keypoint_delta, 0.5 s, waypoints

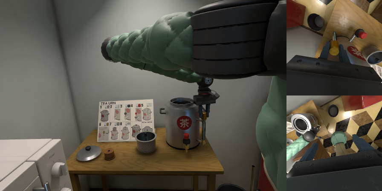R 552 -109 834, 0 100 0, 97 0 -26, 110. L 321 366 853, 0 100 0, -99 0 -14, 28. Base. Camera 595, -2 25 97, 100 8 0

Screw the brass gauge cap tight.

R500500500500499500500499500 L500499501528500510473499490 B500500500
